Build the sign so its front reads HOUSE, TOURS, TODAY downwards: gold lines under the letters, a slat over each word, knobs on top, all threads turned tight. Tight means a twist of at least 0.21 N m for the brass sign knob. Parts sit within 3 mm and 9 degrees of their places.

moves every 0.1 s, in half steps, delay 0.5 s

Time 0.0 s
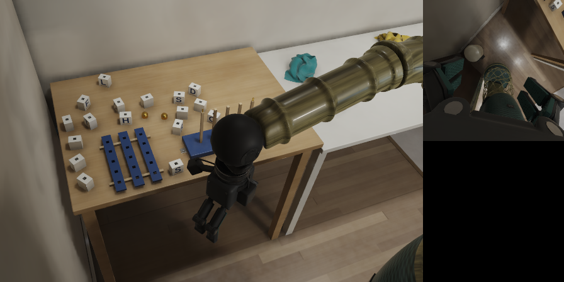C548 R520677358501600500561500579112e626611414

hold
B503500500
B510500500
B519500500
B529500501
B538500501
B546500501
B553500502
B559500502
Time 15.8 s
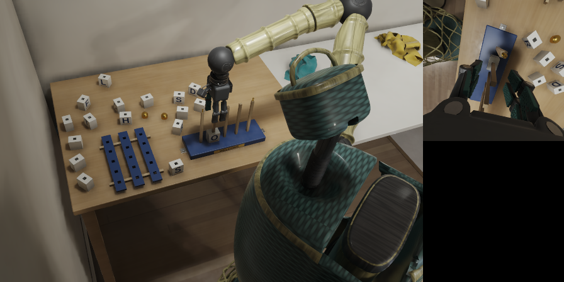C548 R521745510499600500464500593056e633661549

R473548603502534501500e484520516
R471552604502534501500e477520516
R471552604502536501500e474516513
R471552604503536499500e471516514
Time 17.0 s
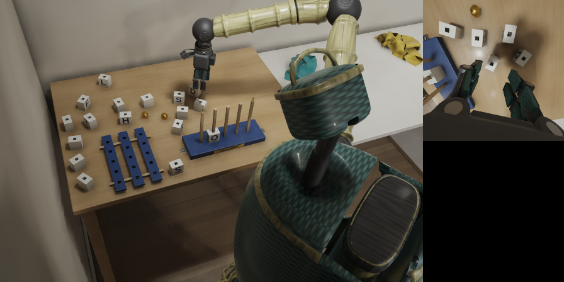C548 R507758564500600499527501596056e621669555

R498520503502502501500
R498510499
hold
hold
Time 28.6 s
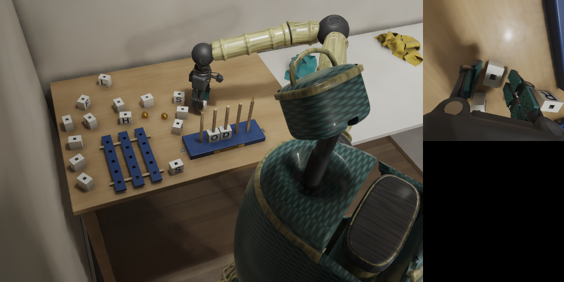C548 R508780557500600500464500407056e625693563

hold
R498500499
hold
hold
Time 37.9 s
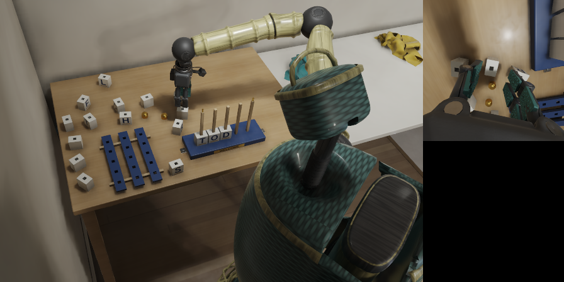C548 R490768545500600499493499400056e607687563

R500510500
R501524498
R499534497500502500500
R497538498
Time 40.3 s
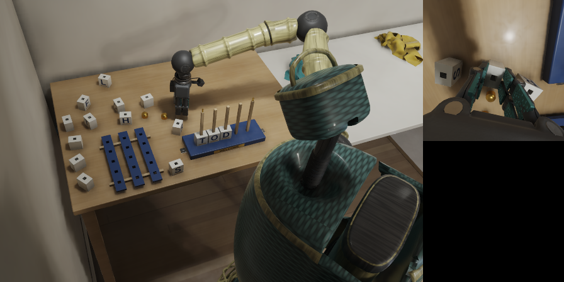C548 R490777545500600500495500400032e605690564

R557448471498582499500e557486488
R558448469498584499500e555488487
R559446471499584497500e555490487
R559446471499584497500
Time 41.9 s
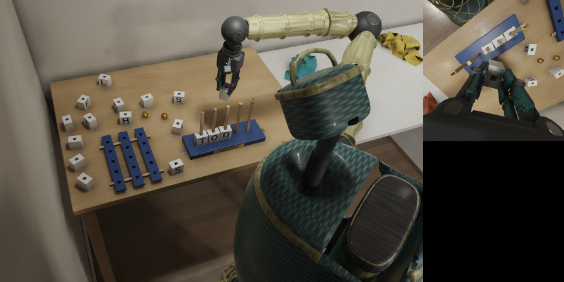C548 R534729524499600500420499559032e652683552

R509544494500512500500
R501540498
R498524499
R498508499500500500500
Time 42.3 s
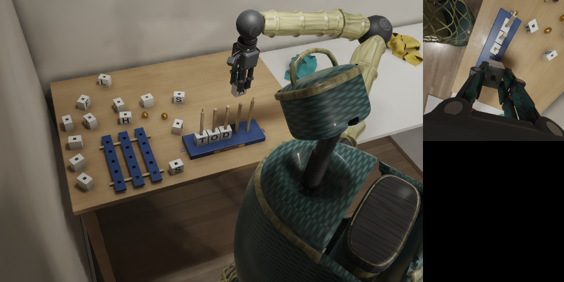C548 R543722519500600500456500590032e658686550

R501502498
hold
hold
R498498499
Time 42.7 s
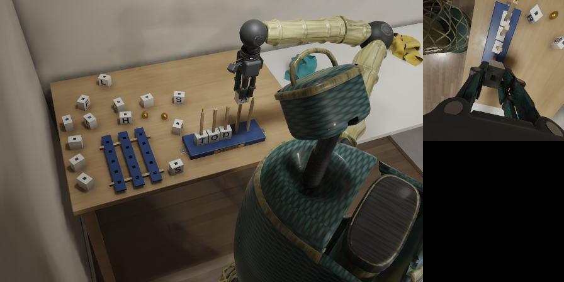C548 R545731518500600500464500593032e660690551

hold
hold
hold
R497506501
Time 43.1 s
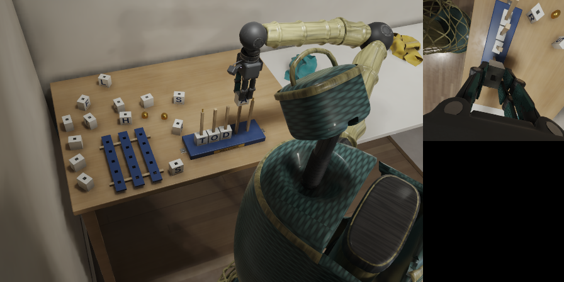C548 R545731518500600500464500593032e660690551

R496514502
R497514501
R500512500
hold
hold
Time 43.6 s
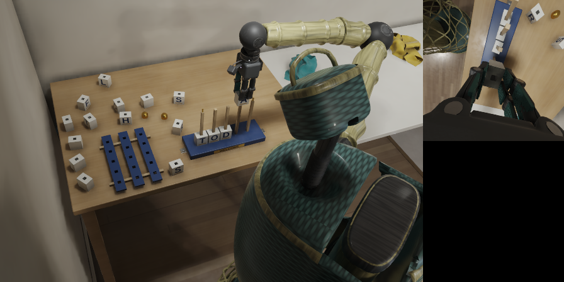C548 R545731518500600500464500593032e660690551

R498500499
hold
R499502497
R501514498
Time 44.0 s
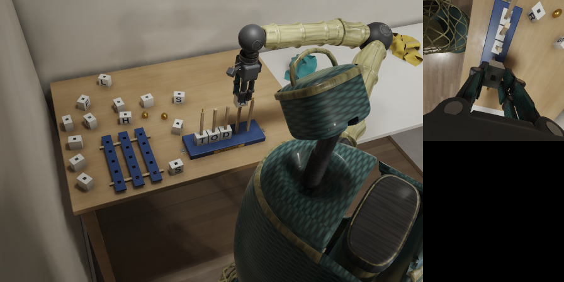C548 R545734519500600500464500593032e660691551

R500532500
R500558500
R498578499
R498586499e497536508
R498584499
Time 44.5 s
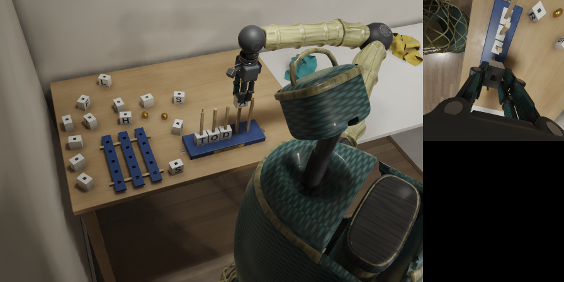C548 R545735519500600500464500593032e660692551

R500572500
R501558498
R500538500
R498522499500500500524
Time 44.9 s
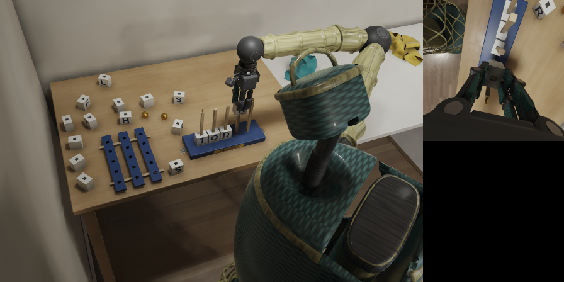C548 R545749519500600500464500593032e660698552

R498508499
hold
hold
hold
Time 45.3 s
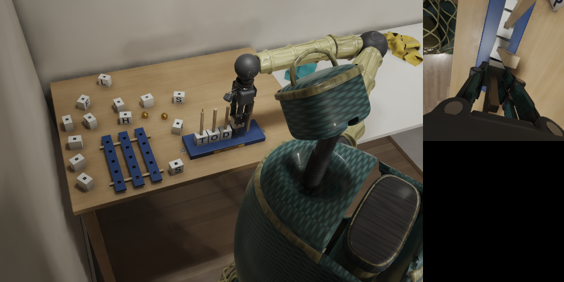C548 R545765519500600500464500593032e660702553

hold
hold
R501486498
R501466498
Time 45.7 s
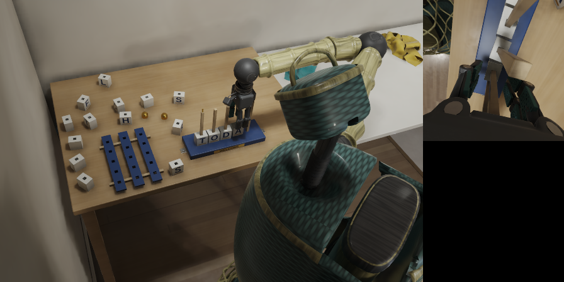C548 R545766519500600500464500593056e660702553

R498436499
R498410499
R498390499
R498384499
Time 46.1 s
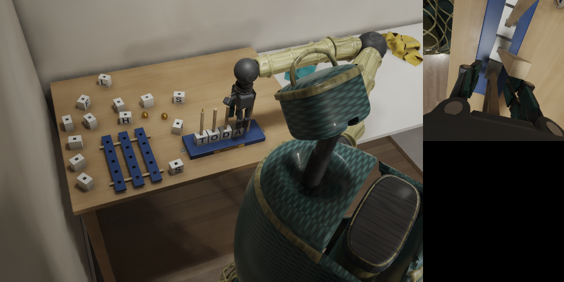C548 R545766519500600500464500593056e660702553

R495390497
R490406493501496498500e481452496
R471434485501486498500
R448466476500476500500
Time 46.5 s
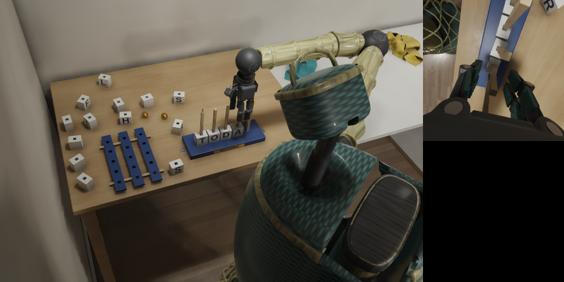C548 R545750519500600500464500593056e661696552

R423498464500466500500
R407522455500458500500
R399536449500454500500e381430507
R394538449500452500500e372444509
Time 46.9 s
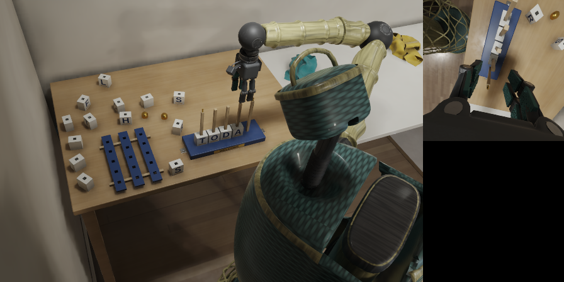C548 R543728518500600500462500592056e656685551

R394538449499452502500e370456505
R394538449499452502500e368464501
R396538450499452502500e369474496
R396538450499452502500e370486495
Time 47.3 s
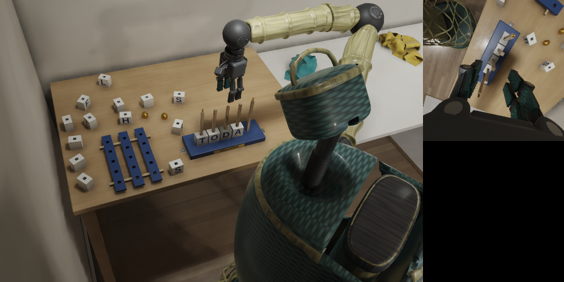C548 R526728510501600500438500579056e635668552

R396540450501454503500e370496490
R394540449499452504500e373504487
R394538449499452502500e375510484
R396538450499452502500e377518481
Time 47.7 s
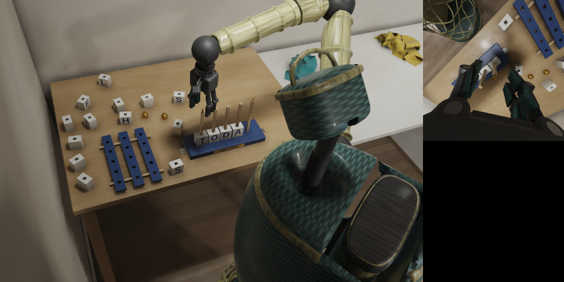C548 R503737499501600500414501551056e605659552

R396540450499452502500e381524476
R396538450501452503500e386528472
R396538450501452503500e388534468
R396538450499454502500e392538466
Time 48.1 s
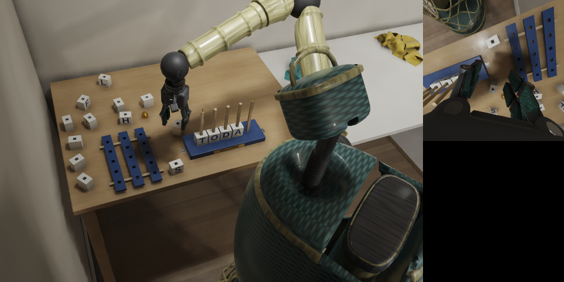C548 R480745488501600500402501517056e576659548

R395540451499452502500e395542461
R395540451501452503500e399544456
R396540450501452503500e404548453
R398538451501454503500e409548449
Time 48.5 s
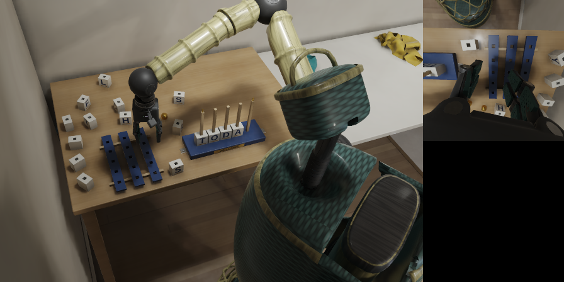C548 R458753477501600500402501481056e549664542

R405536454501458503500e418548450
R415532461501462503500
R434526469501468503500
R448518476499476502500
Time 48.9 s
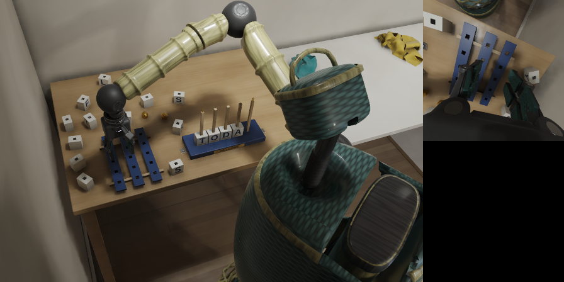C548 R435761466501600500415501448056e526674532

R465512483499484502500
R480508491501490503500
R491504496
hold
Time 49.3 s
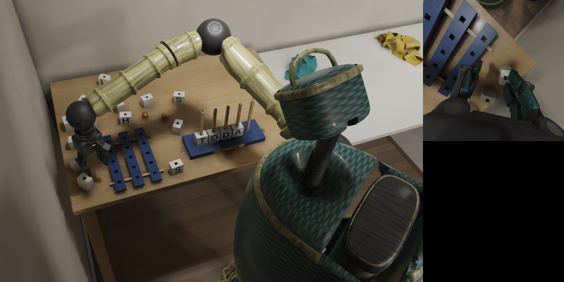C548 R415769456501600500435501424056e510683521

hold
hold
hold
hold
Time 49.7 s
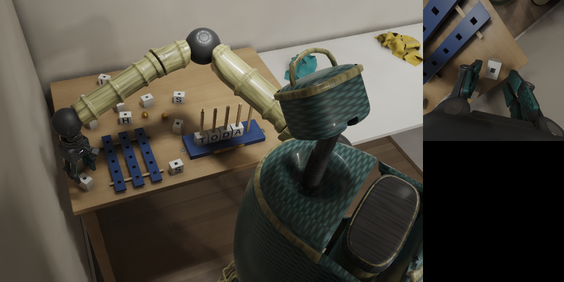C548 R409771453500600500444500417056e506685517

R502500501e501508506
hold
hold
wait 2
R503512499500496500500
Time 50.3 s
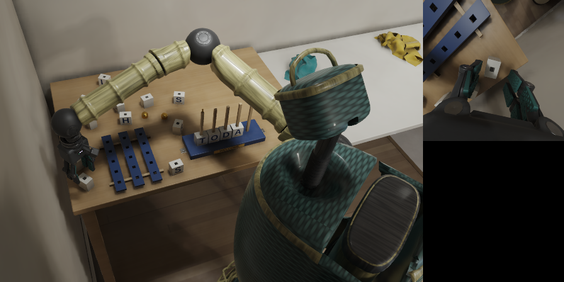C548 R408771453500600500444500417056e506686518

R506526502500492500500
R506536502500494500500
R503538499500496500500
R501532498
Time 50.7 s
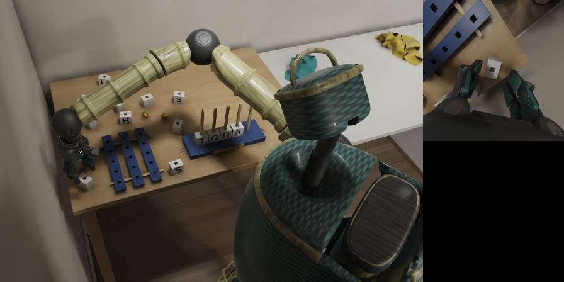C548 R409771453500600500444500417056e506686518

R500520500e498516503
R500508500
hold
hold
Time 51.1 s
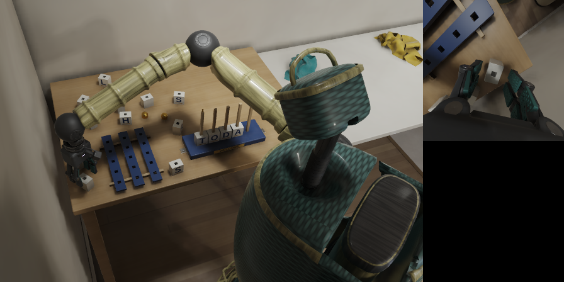C548 R410779453500600500448500415056e506689519

R500500500500500500465
R500500500
hold
hold
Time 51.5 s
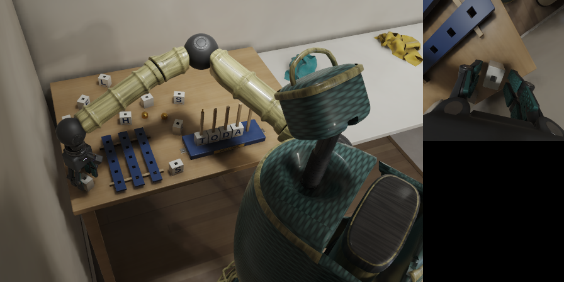C548 R410781453500600500448500415056e506691519

hold
hold
hold
hold
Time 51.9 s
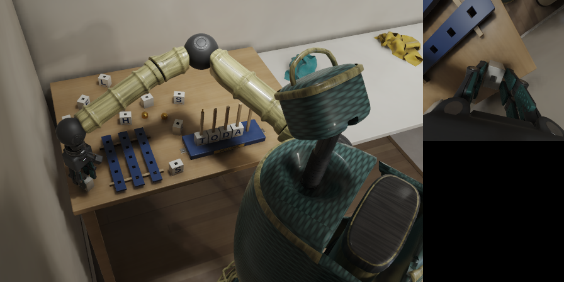C548 R410781453500600500448500415032e506691519

R500484500
R500464500
R500432500e512470501
R501406498e516458499
R504390501e519446496
R510386502500504500500e524442497
R532402513500514500500e540444513
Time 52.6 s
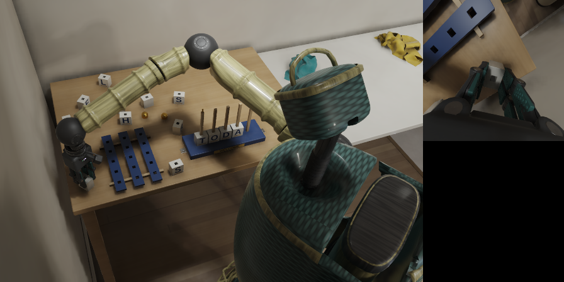C548 R410779454500600500448500415032e506689519

R559426527498526499500e556450532
R584450541498536499500e575454550
R601468551499544497500e589458557
R608476551499548497500e599460557
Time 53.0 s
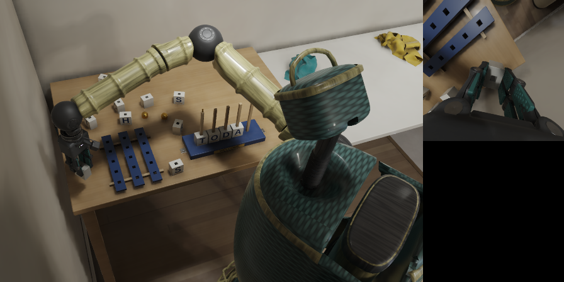C548 R411755454499600500447500415032e511678519

R609478549499548497500e603462552
R610478552499548497500e605466549
R610476552499548497500e612468546
R610478552501548498500e612474542
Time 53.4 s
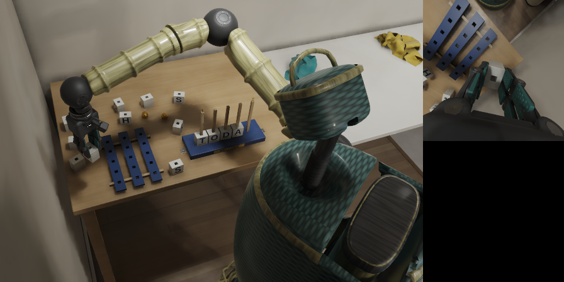C548 R425743460499600500430499429032e527667528

R610478552501548498500e616480537
R610478552499548497500e621482533
R608478551499548497500e622488528
R610476552498548499500e627494525
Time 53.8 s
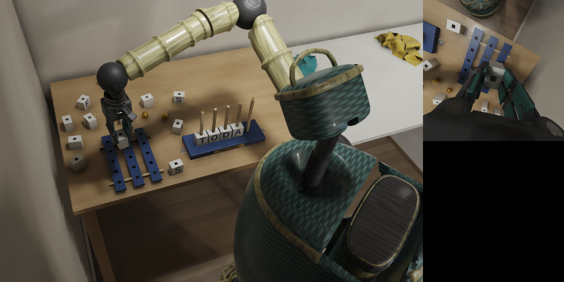C548 R452737473499600500407499463032e551659539

R611478550499548497500e629502521
R611478550499548497500e630508517
R608478551499548497500e630516512
R610476552501548498500e632526509
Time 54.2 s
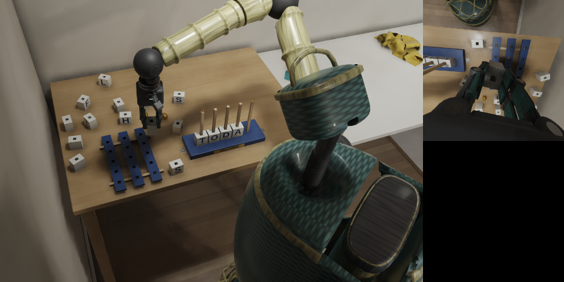C548 R473733483499600500400499494032e578655547

R610476552501548498500e632538506
R610478552499548497500e628546501
R608478551499548497500e626558497
R608478551499548497500e623570495
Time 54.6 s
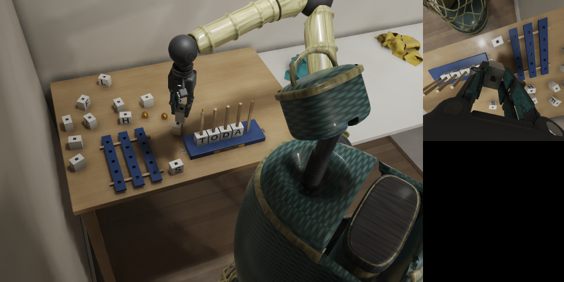C548 R497728494499600500404499530032e607657551

R608478551499548497500e614580494
R604478550501546498500e599586491
R597484546502544497500
R581500537501536496500
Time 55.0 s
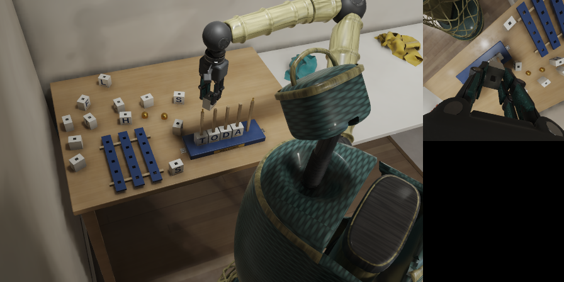C548 R521722506499600500421499562032e637668552

R563520529499528497500e546590498
R536540518499518497500e528576502
R516552511501508498500
R505542503
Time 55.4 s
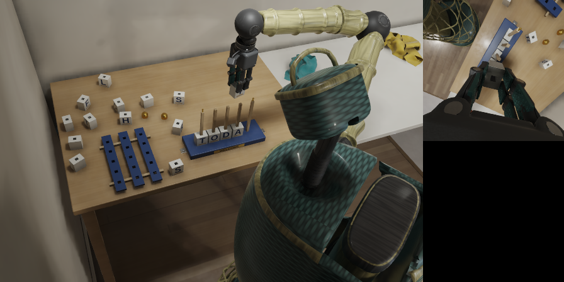C548 R547717518499600500451499587032e660688550

R499526497
hold
hold
R500500500
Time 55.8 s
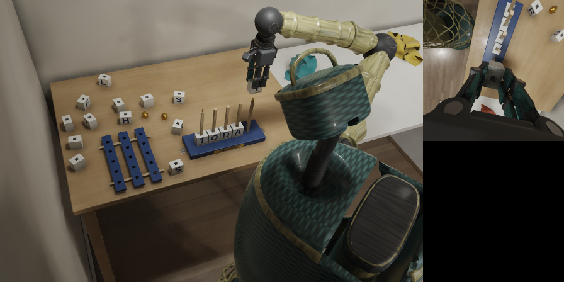C548 R557725523500600500464500593032e668704549

hold
hold
hold
hold
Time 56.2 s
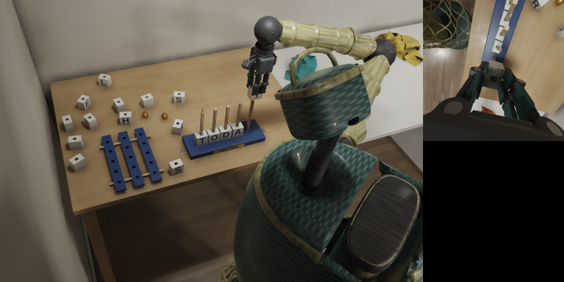C548 R557728523500600500464500593032e669706549

hold
hold
R497498498
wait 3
R500510500
R499520502
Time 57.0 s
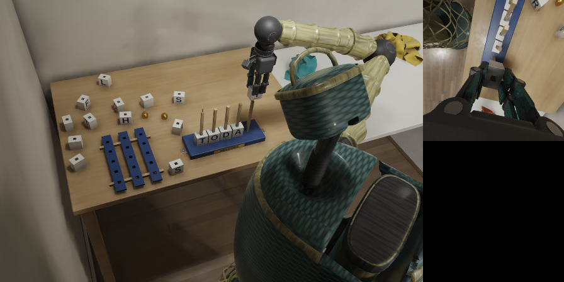C548 R557728523500600500464500593032e669706549

R500524500
R498522499
R498516499
R498512499
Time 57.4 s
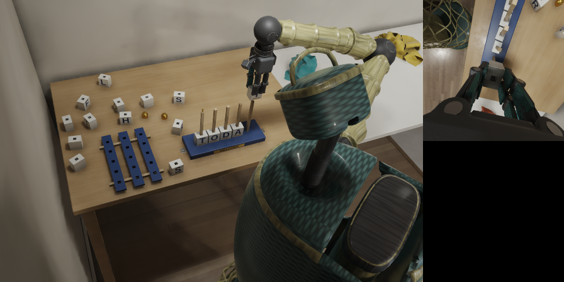C548 R557729523500600500464500593032e669706549

hold
R501502498
hold
hold
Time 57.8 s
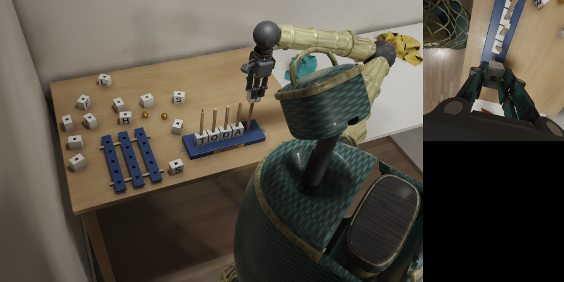C548 R556733523500600500464500593032e669708549

R498512499
R498528499
R498550499
R500570500
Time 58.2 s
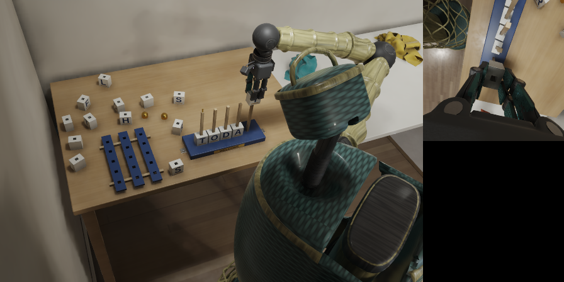C548 R557735523500600500464500593032e670709549

R501578498
R501574498
R501562498
R500548500
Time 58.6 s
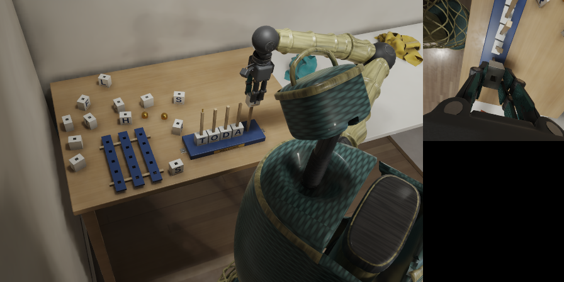C548 R556739523500600500464500593032e670711549

R498532499
R499518497500500500524
R501508498
hold
